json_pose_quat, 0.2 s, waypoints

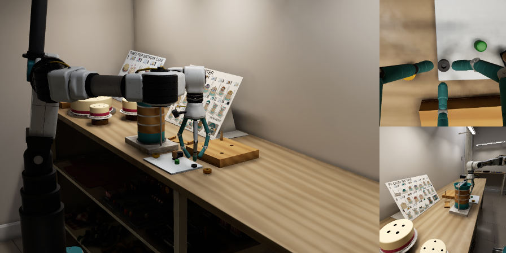R 550 -152 50, 0 0 -100, 23 97 0, 32, tips 0 -23 200, 20 11 200, -19 12 199. Base. Camera 4 -1943 674, 27 93 -26, 96 -28 0
{"arm": {"position": [0.550, -0.152, 0.050], "rotation": [0.002, -0.118, -0.993, 0.000], "gripper": 0.032, "thumb": [0.000, -0.023, 0.200], "index": [0.020, 0.011, 0.200], "middle": [-0.019, 0.012, 0.199]}, "base": [0.000, 0.000, 0.000]}

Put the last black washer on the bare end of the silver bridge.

{"arm": {"position": [0.550, -0.150, 0.024], "rotation": [-0.002, -0.123, -0.992, -0.002], "thumb": [0.000, -0.022, 0.199], "index": [0.020, 0.011, 0.199], "middle": [-0.020, 0.011, 0.200]}, "base": [0.000, 0.000, -0.001]}
